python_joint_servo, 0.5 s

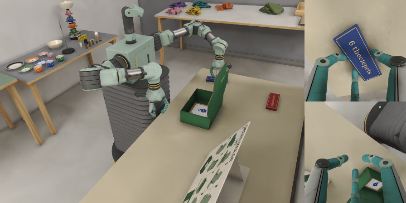R joints 133 57 -125 130 -99 92 124, 361 -269 149, 0 1 -100, -6 100 1, 40, tips 0 -28 146, 24 14 146, -24 14 146. L joints 102 67 -114 103 -115 91 -66, 445 414 18, -1 0 -100, 28 -96 0, 60, tips 0 51 146, 26 -17 146, -27 -17 145. Torso joints 254. Base. Camera 904 -1035 878, -49 66 -58, 84 54 -8
right.servo_j([2.313, 0.986, -2.180, 2.277, -1.727, 1.609, 2.161])
right.gripper.move(0.040)
right.move_thumb(0.000, -0.028, 0.146)
right.move_index(0.024, 0.014, 0.146)
right.move_middle(-0.024, 0.014, 0.146)
left.servo_j([1.782, 1.177, -1.992, 1.805, -2.014, 1.596, -1.154])
left.gripper.move(0.060)
left.move_thumb(0.000, 0.051, 0.146)
left.move_index(0.026, -0.017, 0.146)
left.move_middle(-0.027, -0.017, 0.145)
torso.move(0.254)
base.move(0.000, 0.000, 0.000)

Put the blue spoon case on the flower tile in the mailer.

right.servo_j([2.312, 0.987, -2.180, 2.278, -1.728, 1.609, 2.162])
right.move_thumb(0.000, -0.029, 0.146)
right.move_index(0.025, 0.014, 0.146)
left.servo_j([1.851, 1.180, -2.007, 1.816, -2.003, 1.649, -1.178])
left.gripper.move(0.045)
left.move_thumb(0.000, 0.036, 0.145)
left.move_index(0.023, -0.005, 0.144)
left.move_middle(-0.027, -0.008, 0.144)
